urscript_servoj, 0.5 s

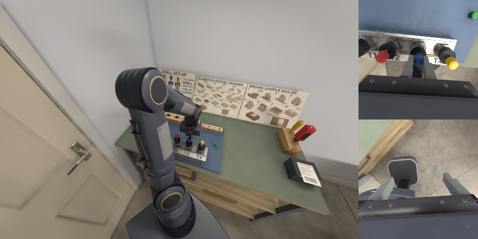R joints 9 4 14 94 -21 85 8, 391 -279 1197, 0 0 -100, 0 -100 0, 110. L joints -11 6 -38 120 -19 47 21, 320 368 1016, 0 0 -100, 58 -81 0, 20. Torso joints 581. Base. Head 54 45. Camera 19 65 1598, 42 57 -71, 80 -59 0
servoj([0.1487, 0.0659, 0.2416, 1.6358, -0.3645, 1.4825, 0.1330]) # right
rq_move(0) # right
servoj([-0.1868, 0.1094, -0.6634, 2.0961, -0.3356, 0.8211, 0.3681]) # left
rq_move(209) # left
set_torso([0.581])
set_base([0.000, 0.000, 0.0000])
set_head([0.9344, 0.7839])

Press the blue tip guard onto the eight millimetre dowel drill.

servoj([0.1476, 0.0669, 0.2424, 1.6326, -0.3649, 1.4860, 0.1342]) # right
servoj([-0.1765, 0.1279, -0.6663, 2.1035, -0.3252, 0.7966, 0.3569]) # left
rq_move(255) # left
set_torso([0.580])
set_base([0.000, 0.000, -0.0002])
set_head([0.9323, 0.7833])
